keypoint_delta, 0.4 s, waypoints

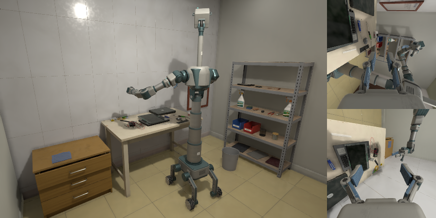R 113 311 2231, -62 58 -53, -44 -81 -38, 94. L -214 413 2098, 72 34 60, 26 -94 23, 30. Base. Camera 1532, 0 27 96, 100 0 0

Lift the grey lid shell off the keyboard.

R500500500 L500500500501499500501499500 B578566463
